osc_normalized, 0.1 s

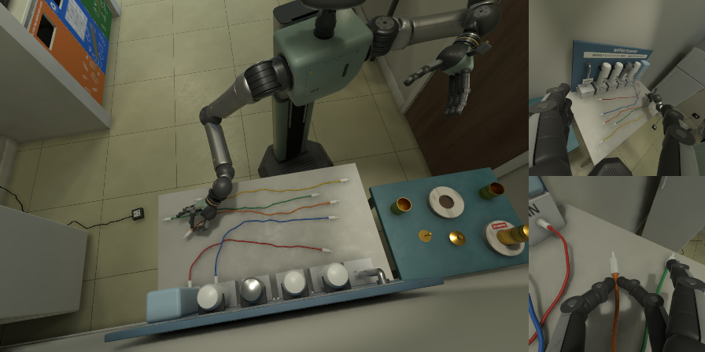R 341 -690 57, 22 -75 -62, -93 -36 10, 1, tips 0 -11 145, 23 77 146, 0 7 148, -23 90 138. L 426 127 535, 46 -81 -37, -77 -57 30, 126, tips 0 76 145, 23 -74 147, 0 -74 147, -23 -74 147. Base. Camera 704 -467 1138, -38 12 -92, 40 91 -5

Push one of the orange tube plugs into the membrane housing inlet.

[0.051, 0.018, 0.023, -0.013, 0.009, 0.162, 1.00, 0.000, 0.018, -0.011, 0.000, 0.000, 0.000, 0.000, -0.019, -0.013, 0.000, -0.016, 0.009, 0.000, 0.000, 0.000, 0.000, 0.000, 0.000, -1.00, 0.000, 0.000, 0.000, 0.000, 0.000, 0.000, 0.000, 0.000, 0.000, 0.000, 0.000, 0.000, 0.000, 0.000, 0.000]
